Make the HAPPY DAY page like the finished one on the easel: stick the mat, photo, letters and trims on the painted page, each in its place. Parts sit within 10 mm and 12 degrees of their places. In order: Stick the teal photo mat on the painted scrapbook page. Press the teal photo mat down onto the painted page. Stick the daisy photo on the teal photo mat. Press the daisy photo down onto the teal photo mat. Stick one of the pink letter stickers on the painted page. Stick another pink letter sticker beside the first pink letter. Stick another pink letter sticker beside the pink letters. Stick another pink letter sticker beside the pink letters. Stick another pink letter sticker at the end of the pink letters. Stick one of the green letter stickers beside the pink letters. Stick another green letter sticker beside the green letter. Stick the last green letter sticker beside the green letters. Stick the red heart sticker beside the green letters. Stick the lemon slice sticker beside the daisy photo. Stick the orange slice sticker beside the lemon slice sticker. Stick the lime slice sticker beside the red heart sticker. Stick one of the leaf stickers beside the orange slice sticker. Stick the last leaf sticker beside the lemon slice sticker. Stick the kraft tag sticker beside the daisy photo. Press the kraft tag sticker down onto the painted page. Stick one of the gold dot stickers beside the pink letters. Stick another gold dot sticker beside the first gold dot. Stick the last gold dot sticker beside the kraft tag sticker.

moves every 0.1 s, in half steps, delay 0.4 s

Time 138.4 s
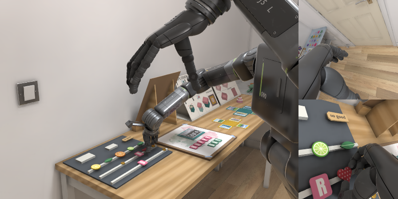C515 R501647561500600499491501600017t517523606i517566608m506543574r490540566l478539559e563564575 L511527382500600500600500504096t515512623i521394624m504394625r487393622l472396602e570527332

Ri501493498m500500497l500500498
Rm500500497r500500497l501501498
Rm500500497r500500497l501501498
R501492502
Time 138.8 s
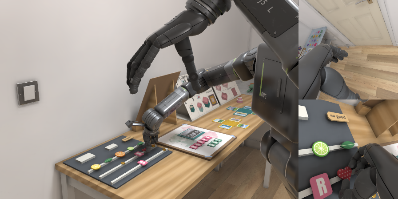C515 R501646561500600499491501600015t517525607i517567608m506543570r490540562l479539556e563564575 L511527382500600500600500504096t515512623i521394624m504394625r487393622l472396602e570527332

R504484502m500500497r500501498l500500498
R519470507
R538460517
R570464530i501493497m500501499r499501499l500501499e550460547
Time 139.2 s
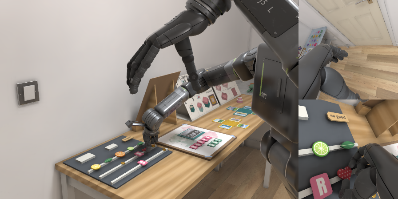C515 R501646561500600500491501600015t517525607i517566608m506543566r490540559l479540553e563564575 L511527382500600500600500504096t515512623i521394624m504394625r487393622l472396602e570527332

R595476540e567456553
R612486546e579454553
R615492547m500501499r500501499l500501499e583450548
R616496549
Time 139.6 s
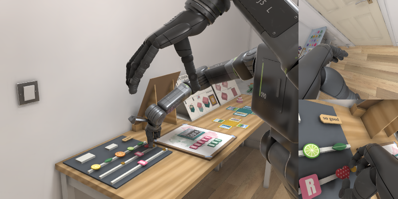C515 R508640564500600500491500600015t517525607i517566608m506543564r490541558l479540552e568559581 L510527382500600500600500504096t515512623i521394624m504394625r487393622l472396602e570527332

R616496549
R614498548
R615498547
R614498548
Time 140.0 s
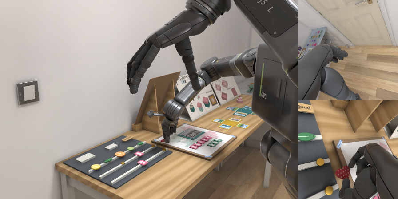C515 R530638573500600500491500600015t517526607i517566608m506545563r490542556l478542551e584550591 L511527382500600500600500504096t515512623i521394624m504394625r487393622l472396602e570527332

R614498548
R614498548
R615498547
R614500548
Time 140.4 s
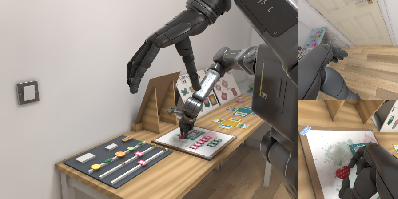C515 R552638583500600499491501600015t517526607i517566608m506545563r490542556l478542551e600538595 L511527382500600500600500504096t515512623i521394624m504394625r487393622l472396602e570527332

R614502548
R611504547
R610506546e526466493
R594512539
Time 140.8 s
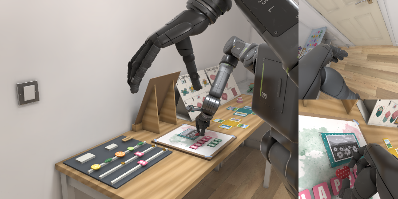C515 R575638592500600499491501600015t517526607i517566608m506545563r490542556l478542551e610525595 L511526382500600500600500504096t515512623i521394624m504394625r487393622l472396602e570527332

R570518530
R541522517
R518522506
R503514501
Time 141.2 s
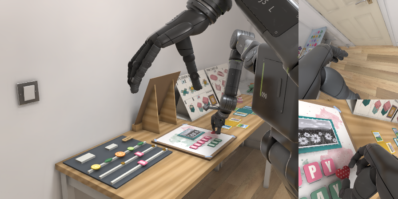C515 R596640601500600499491501600015t517526607i517566608m506545563r490542556l478542551e615518594 L511526382500600500600500504096t515512623i521394624m504394625r487393622l472396602e570527332

hold
hold
hold
hold
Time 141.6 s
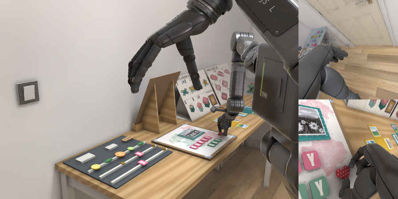C515 R601644604500600499491501600015t517526607i517566608m506545563r490542556l478542551e613521594 L511526382500600500600500504096t515512623i521394624m504394625r487393622l472396602e570527332

hold
R496498498
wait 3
R500512496500508500500
R503524493500516500500e498528504
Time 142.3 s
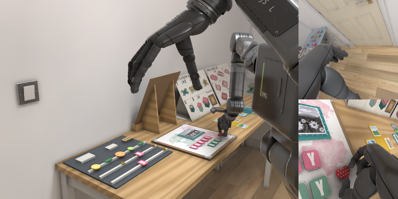C515 R601644604500600499491501600015t517526607i517566608m506545563r490542556l478542551e613521594 L511526382500600500600500504096t515512623i521394624m504394625r487393622l472396602e570527332

R501522495e499528503
R499510498e503516501
R499504498e503506501
hold
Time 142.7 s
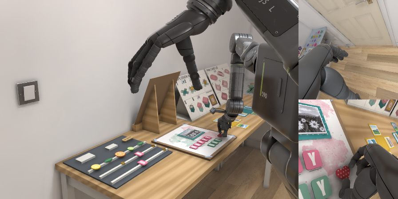C515 R602647603500600499496501600015t517526607i517566608m506545563r490542556l478542551e612524595 L511526382500600500600500504096t515512623i521394624m504394625r487393622l472396602e570527332

hold
R499504498
hold
Rt500502499i501496499
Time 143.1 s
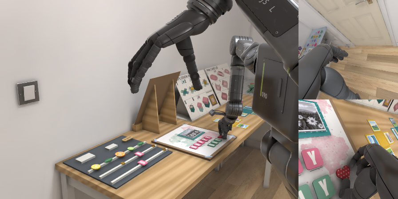C515 R602648603500600500498500600015t517526607i517566608m506545563r490542556l478542551e614525595 L511526382500600500600500504096t515512623i521394624m504394625r487393622l472396602e570527332

R499502498t500500501i500499500
R499496498t500499500i500501500
R499486498t500498500i500502500
R496480482495502499500t500497500i500503500
R493482450486502499500t499494500i499506500m500499503r500499502l500499502
R492496441484500500500t498490502i498511501m500499506r500499504l500499503
R493510462t499493501i499509500l501498506
R496516486i499506500m500500506r500499506l500499504
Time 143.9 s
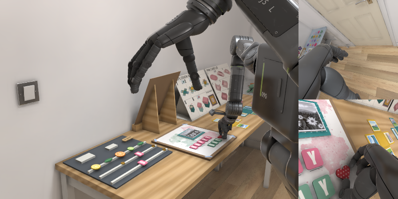C515 R602646603500600499498501600017t517524607i517568608m506545563r490542556l478542551e615523594 L511526383500600500600500504096t515512623i521394624m504394625r487393622l472396602e570527332

R497510499m500500506
Rr500499505l500500502
R497504499497500499500m500500503r500500502
R497498499497498499500i499503503r500500502
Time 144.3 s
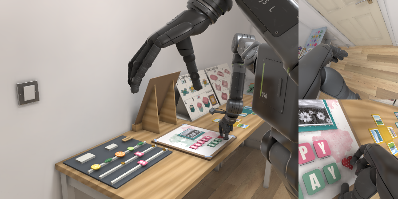C515 R601647594500600492498508600031t515515608i516577607m506544569r490541561l478540556e615524595 L511526382500600500600500504096t515512623i521394624m504394625r487393622l472396602e570527332

R495484499l500500501
R480472491500494500500
R457464479500490500500l501500501
R430466466500486500500i500499499
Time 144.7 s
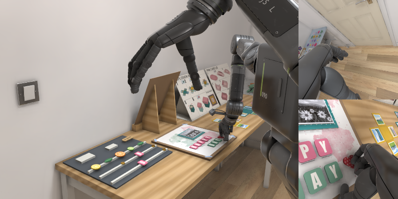C515 R601646594500600491498509600030t516515608i516578607m506544574r490540565l478540558e615524595 L511526382500600500600500504096t515512623i521394624m504394625r487393622l472396602e570527332

R408474453500484500500
R394484445503482501500l500499501
R388492444503482501500
R387494445501482502500
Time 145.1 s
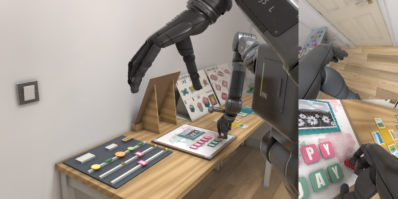C515 R595642592501600491494509599032t516515608i515580609m506544574r490540566l478540559e617520594 L511526382500600500600500505096t515512623i521394624m504394625r487393622l472396602e570527332

R390496446501482502500
R390496446501482502500
R388498444501482502500
R390498446503482501500
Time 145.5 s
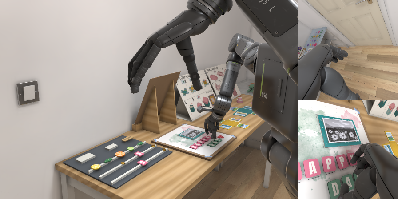C515 R575639582501600493482508598031t516515608i516579608m506544574r490540566l479539559e610528595 L511526382500600500600500504096t515512623i521394624m504394625r487393622l472396602e570527332

R388498444503482501500
R390498446501482502500
R390498446501482502500e423544477
R391498445501482502500
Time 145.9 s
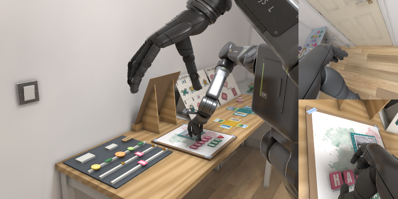C515 R554638571502600493470507595031t516515608i516579608m506544574r490540566l479539560e598540595 L511526382500600500600500504096t515512623i521394624m504394625r487393622l472396602e570527332

R391498445501482502500
R391498445501482502500
R391498445504482502500
R392500446504482502500
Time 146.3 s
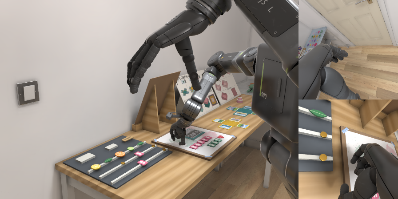C515 R532639560502600494458506591031t516515608i516579608m506544574r490540566l479539560e583549590 L511527382500600500600500504096t515512623i521394624m504394625r487393622l472396602e570527332

R391500445501482502500e424522448
R392500446501482502500e426516444
R392498446502482503500e429514440
R391498445502482503500
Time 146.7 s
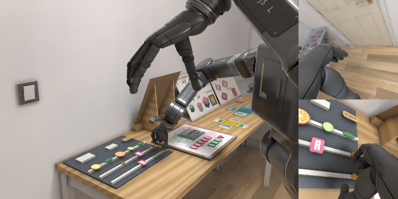C515 R510639550502600496447504585031t516515608i516579608m506544574r490540566l479539560e568556582 L511527382500600500600500504096t515512623i521394624m504394625r487393622l472396602e570527332

R394498445501482502500
R392498446501482502500
R392500446501482502500e437510416
R395502447502482503500e440508410
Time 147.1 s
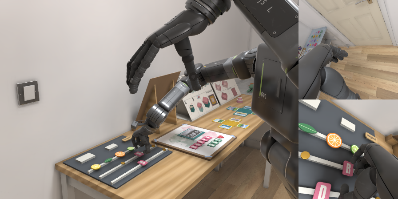C515 R488639539502600497437503578031t516515608i516579608m506544574r490540566l479539560e554560570 L511527382500600500600500504096t515512623i521394624m504394625r487393622l472396602e570527332

R395504447502482503500e445508402
R409510455502484503500e454512402
R426516463501488502500
R453520477501492502500
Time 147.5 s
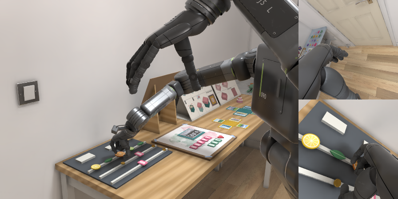C515 R467639528502600498428503570031t516515608i516579608m506544574r490540566l479539560e542562554 L511527382500600500600500504096t515512623i521394624m504394625r487393622l472396602e570527332

R480520491499494503500
R496514500
R502506503
hold
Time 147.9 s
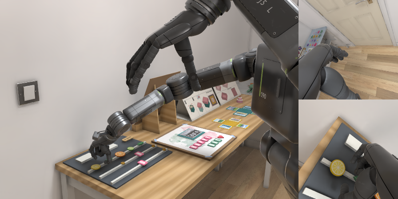C515 R449642519502600500422501562031t516515608i516579608m506544574r490540566l479539560e534564536 L510527382500600500600500504096t515512623i521394624m504394625r487393622l472396602e570527332

hold
hold
hold
R502498503
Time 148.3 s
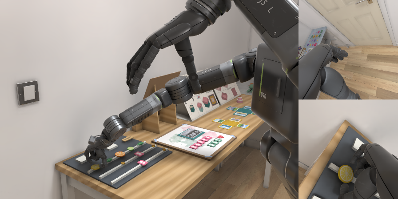C515 R448644518500600499420501561031t516515608i516579608m506544574r490540566l479539560e535565535 L511527382500600500600500504096t515512623i521394624m504394625r487393622l472396602e570527332

R505498504
R506498506
hold
hold
R502498499
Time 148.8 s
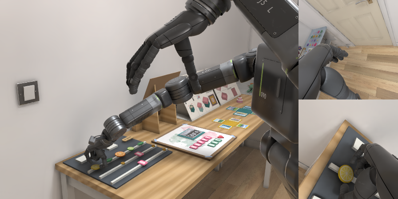C515 R448644519500600499421501561031t516515608i516579608m506544574r490540566l479539560e535565535 L511527382500600500600500504096t515512623i521394624m504394625r487393622l472396602e570527332

hold
R500502500t501504498i501495499
R498508501
R498512501
Rt500504500i500495500
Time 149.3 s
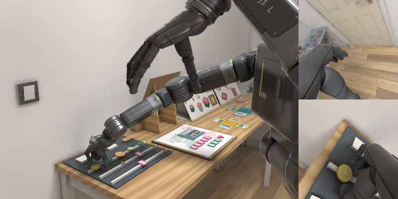C515 R448645519500600499421501561031t516515608i516579608m506544574r490540566l479539560e535565536 L511527382500600500600500504096t515512623i521394624m504394625r487393622l472396602e570527332

Rt500504500i500495500
Ri500495500
Rt500498500i500499500
Rt500500499i500498499m500500499r500500499l500500499
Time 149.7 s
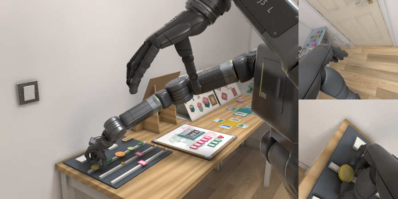C515 R448647519500600499421501561024t516520606i517573607m506544574r490540566l479539560e535566533 L511527382500600500600500504096t515512623i521394624m504394625r487393622l472396602e570527332

Rt500502499i501496498m500500497r500500497l501501498
Rl501500497
Rt501504500i501496499m500500497r500500497l501500497
Ri501495499m500500497r500500497l500500498
Rt501505499i501494499m500500497r500500497l500500498
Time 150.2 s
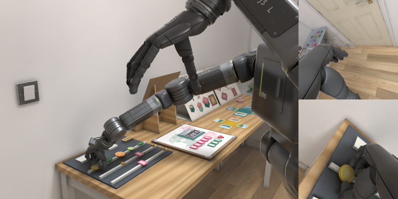C515 R448646519500600499421501561022t516521606i517570607m506544573r490540565l479539559e535566534 L511527382500600500600500504096t515512623i521394624m504394625r487393622l472396602e570527332

Ri500493498m500500497r500500497l500501498
hold
Rt500505498i501493498m500500497r500501497l501501498
R503496501
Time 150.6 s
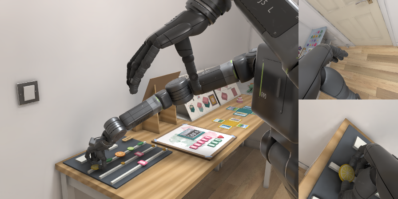C515 R448646519500600499421501561021t517521607i517571608m506544569r490540561l479539555e535566534 L511527382500600500600500504096t515512623i521394624m504394625r487393622l472396602e570527332

R503490501m500500497l500501498
R509480506
R519466516m500501498r499501498
R543462532
R570468549
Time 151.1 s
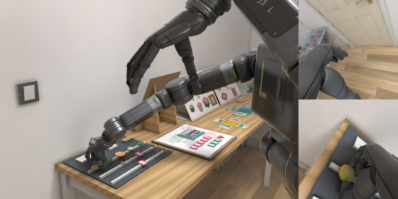C515 R448646519500600499420501561021t517522607i517571608m506544565r490541558l479540553e535566534 L511527382500600500600500504096t515512623i521394624m504394625r487393622l472396602e570527332

R588480564e549476611
R597488570r500502499l500501499
R598492569
R601496570
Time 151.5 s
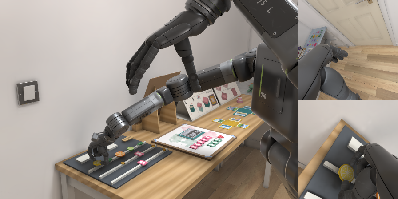C515 R453640523500600500421500561021t517522607i517571608m506545563r490541557l478541552e539563548 L511527382500600500600500504096t515512623i521394624m504394625r487393622l472396602e570527332

R597496567
R597498567e573474573
R597498567
R599500566
